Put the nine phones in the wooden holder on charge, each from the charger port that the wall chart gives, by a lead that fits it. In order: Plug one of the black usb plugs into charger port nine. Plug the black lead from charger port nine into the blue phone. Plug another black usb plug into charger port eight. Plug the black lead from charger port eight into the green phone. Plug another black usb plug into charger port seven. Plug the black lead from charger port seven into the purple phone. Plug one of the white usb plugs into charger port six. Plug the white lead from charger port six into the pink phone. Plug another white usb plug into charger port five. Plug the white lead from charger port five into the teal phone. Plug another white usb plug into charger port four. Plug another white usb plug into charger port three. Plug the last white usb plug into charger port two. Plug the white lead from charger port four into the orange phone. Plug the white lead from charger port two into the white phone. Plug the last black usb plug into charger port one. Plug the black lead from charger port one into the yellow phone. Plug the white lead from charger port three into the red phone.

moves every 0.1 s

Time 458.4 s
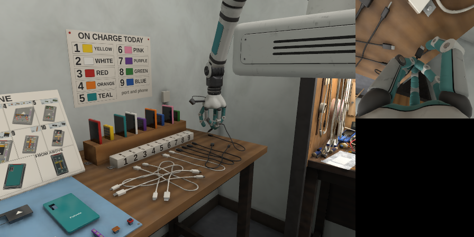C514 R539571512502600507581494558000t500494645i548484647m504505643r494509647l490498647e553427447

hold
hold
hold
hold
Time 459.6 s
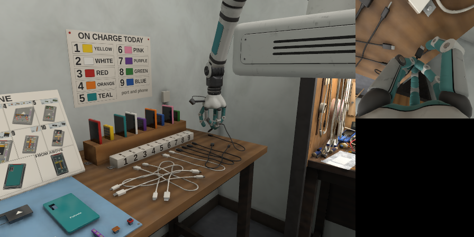C514 R539571512502600507581494558000t500494645i548484647m504505643r494509647l490498647e553427447

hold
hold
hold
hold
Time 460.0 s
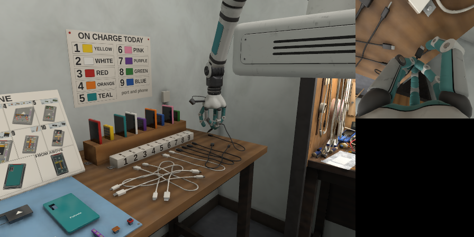C514 R539571512502600507581494558000t500494645i548484647m504505643r494509647l490498647e553427447

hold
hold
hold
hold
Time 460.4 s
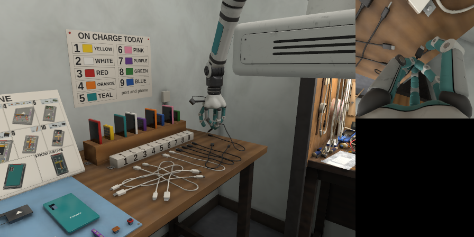C514 R539571512502600507581494558000t500494645i548484647m504505643r494509647l490498647e553427447

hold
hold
R498490499498509502500
R495481499496518503500
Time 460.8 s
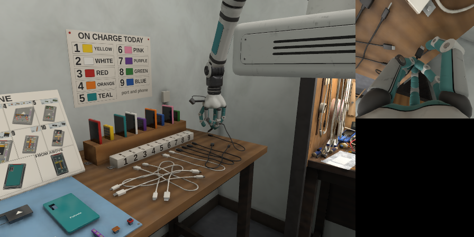C514 R539570512502600505584496554000t500494645i548484647m504505643r494509647l490498647e553427447

R493478500495524505500
R492482499494528506500
R490484500492529506500
R487486500491529506500
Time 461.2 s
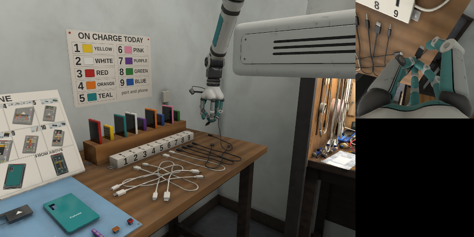C514 R535562512494600497598506518000t500494645i548484647m505505643r494509647l490498647e555424446

R485490499490529507500
R483493499489528507500
R482496499488528507500
R481497499487528507500
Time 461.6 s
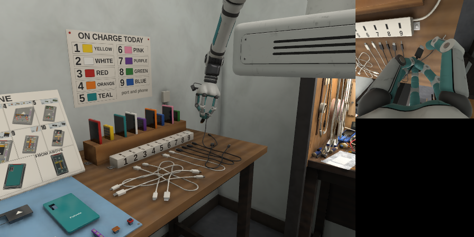C514 R527559512481597486595515474000t500494645i548484647m505505643r495508646l490498647e555427448

R482498499486527507500
R482499499485526506500
R481500499484525506500
R481500499483525507500
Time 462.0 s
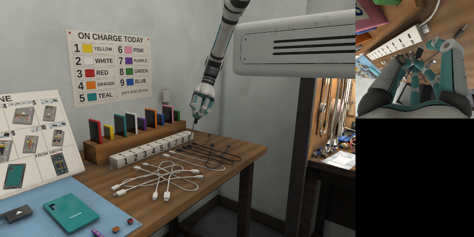C514 R519558512465591476576513436000t500494645i548484647m505505643r495508646l490498647e556435451

R480501498483523507500
R478503498484520506500
R477511498490512504500
R479517498
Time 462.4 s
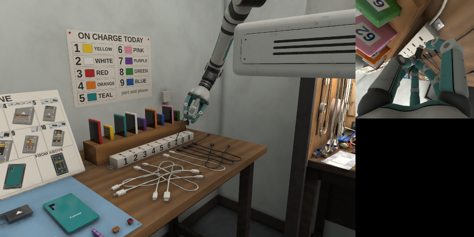C514 R510560511451582470555502417000t500494645i548484647m505505643r495508646l490498647e556445453

R487512498
hold
hold
hold
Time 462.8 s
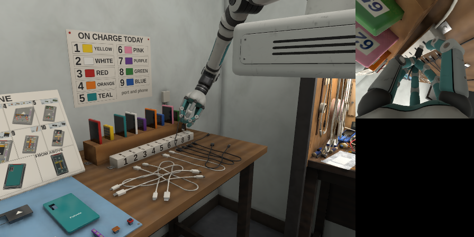C514 R506564511450581469554502416000t500494645i548484647m505505643r495508646l490498647e554449453

hold
R500499499500501500500
hold
hold
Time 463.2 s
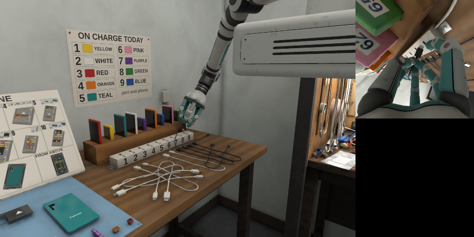C514 R506564511450581470554502416000t500494645i548484647m505505643r495508646l490498647e554449453

R500499499500505498500
R499498500499511496500
R498497500499514495500
R498498500499514495500r507488492
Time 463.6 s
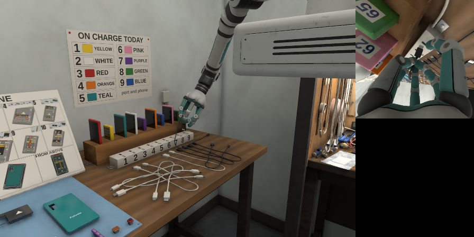C514 R505564512450583475542498409000t500494645i548484647m505505643r495508646l490498647e554444452

R498498500499514495500
R498498501499514495500
R498498501499514495500
R498498501499513495500
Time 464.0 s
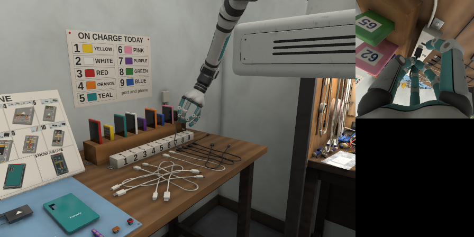C514 R504564513452586484522494403000t500494645i548484647m505505643r495508646l490498647e553439451

R499499500499508497500
R500499499
hold
hold
